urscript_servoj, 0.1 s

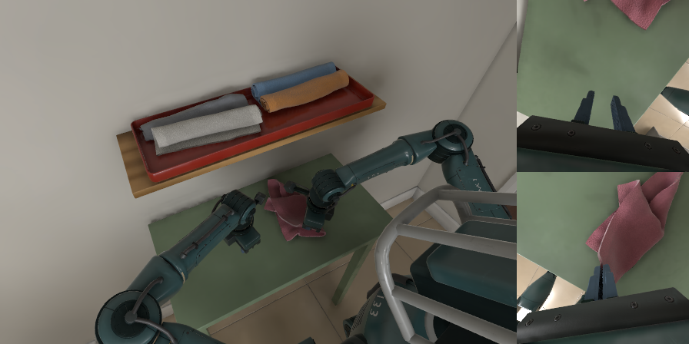R joints 111 19 -105 107 -81 74 37, 414 -12 80, 14 4 -99, 74 -67 8, 3. L joints 122 45 -119 113 102 -73 -15, 443 190 89, 13 -1 -99, -96 -24 -13, 31. Torso joints 250. Base. Camera 53 316 836, 60 -29 -75, -44 -90 -1
servoj([1.9286, 0.3309, -1.8240, 1.8625, -1.4197, 1.2984, 0.6503]) # right
rq_move(248) # right
servoj([2.1207, 0.7883, -2.0784, 1.9676, 1.7751, -1.2682, -0.2573]) # left
rq_move(183) # left
set_torso([0.250])
set_base([0.000, 0.000, 0.0000])

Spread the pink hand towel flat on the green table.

servoj([1.9612, 0.3792, -1.8179, 1.9004, -1.4059, 1.3072, 0.7975]) # right
rq_move(247) # right
servoj([2.1038, 0.7598, -2.0637, 1.9571, 1.7832, -1.2690, -0.3093]) # left
